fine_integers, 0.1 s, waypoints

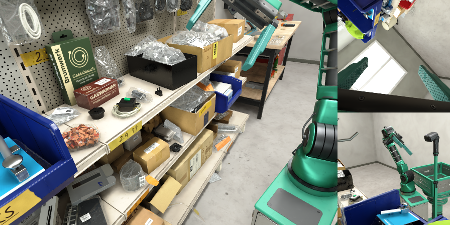R 447 343 314, -15 87 -47, -71 -42 -57, 128. Camera 205 700 418, 65 -55 -53, -68 -74 -6
44738,34326,31397,-19863,7367,6356,12800

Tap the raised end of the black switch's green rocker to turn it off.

49835,35758,31476,-21499,6262,2071,12800
